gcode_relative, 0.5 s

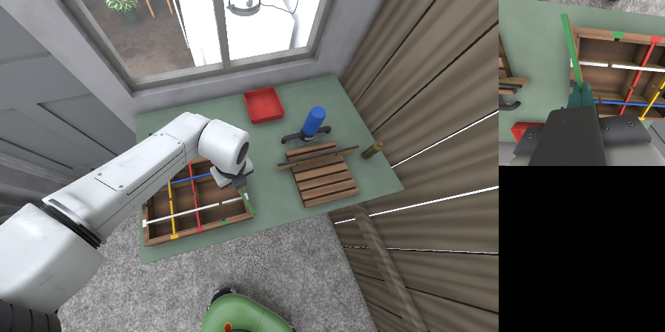R 623 333 120, 0 0 -100, -85 53 0, 5. Base. Head 27 67. Camera 493 221 644, 34 17 -92, 45 -89 0

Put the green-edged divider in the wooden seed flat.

G91 G1 X-22.4 Y48.3 Z-14.5 A-0.1 B-0.4 C-13.2 S0.0
